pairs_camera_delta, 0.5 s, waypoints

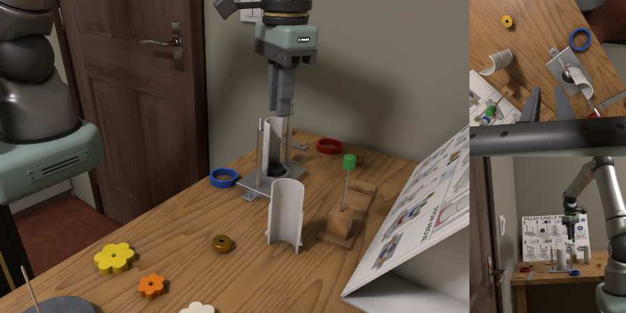R 70 -80 528, -1 89 46, -32 -44 84, 20. Camera 349, 0 -89 -46

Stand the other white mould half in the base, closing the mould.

position x=+8 y=+62 z=-69 rotation rx=-0.3 ry=+32.1 rz=+16.4 grip=+1
